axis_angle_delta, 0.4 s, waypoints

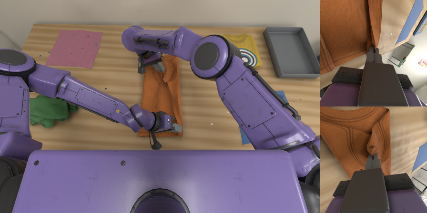R 546 -5 45, -1 -47 -88, -1 -88 47, 4. L 255 -72 39, -1 -72 -70, -1 -70 72, 4. Base. Head 0 68. Camera 107 0 652, 37 0 -93, 0 -100 0

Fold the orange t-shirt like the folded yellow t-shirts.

right position: -0.1 0.6 -1.2; rotation: -0.98 -0.17 -0.13 0.9; gripper: 0.4
left position: 0.0 0.3 -0.5; rotation: -1.00 0.00 0.02 2.2
base: 0.0 0.0 0.0
